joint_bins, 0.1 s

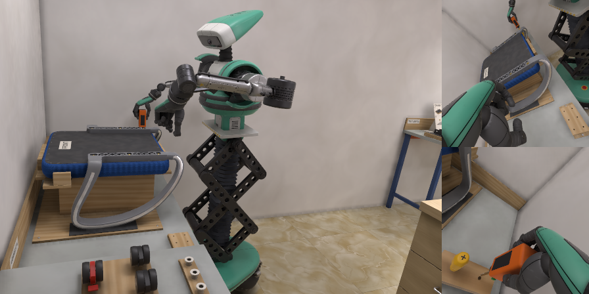R joints 105 124 -118 106 83 -34 -9, 304 -589 249, 3 -2 -100, 99 -15 3, 36, tips 15 16 125, 21 67 126, 5 69 126, -12 59 121, -27 63 110. L joints 63 96 -53 93 130 -90 -81, 366 446 438, 1 0 -100, -16 99 0, 13, tips 17 -27 106, 17 -66 107, 6 -43 74, -10 -41 65, -21 -39 59. Torso joints 294. Base. Camera 622 1466 739, -37 -88 -30, -93 36 10

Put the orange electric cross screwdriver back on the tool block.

128 127 127 127 128 128 128 56 128 128 128 128 128 128 128 128 128 128 128 128 128 128 128 128 128 128 128 128 128 128 34 128 128 128 128 128 128 128 128 128 128 128 128 128 128 128 128 128 128 128
